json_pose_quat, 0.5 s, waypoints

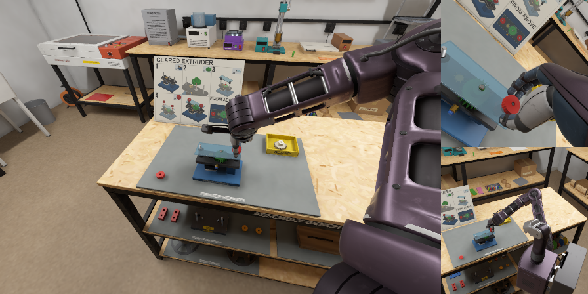R 471 -239 130, -1 0 -100, 84 -55 -1, 30, tips 12 18 104, 20 60 105, 5 62 105, -8 36 47, -18 35 43. Base. Head -24 42. Camera 127 -35 492, 68 -30 -67, -40 -92 0
{"arm": {"position": [0.471, -0.239, 0.130], "rotation": [0.003, -0.880, -0.475, 0.003], "gripper": 0.030, "thumb": [0.012, 0.018, 0.104], "index": [0.020, 0.060, 0.105], "middle": [0.005, 0.062, 0.105], "ring": [-0.008, 0.036, 0.047], "little": [-0.018, 0.035, 0.043]}, "base": [0.000, 0.000, 0.000], "head": [-0.413, 0.729]}

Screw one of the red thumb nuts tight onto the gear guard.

{"arm": {"position": [0.470, -0.240, 0.129], "rotation": [0.001, -0.540, -0.842, 0.003], "gripper": 0.032, "thumb": [0.012, 0.017, 0.104], "index": [0.020, 0.062, 0.105], "ring": [-0.008, 0.034, 0.053], "little": [-0.018, 0.034, 0.049]}, "head": [-0.411, 0.730]}
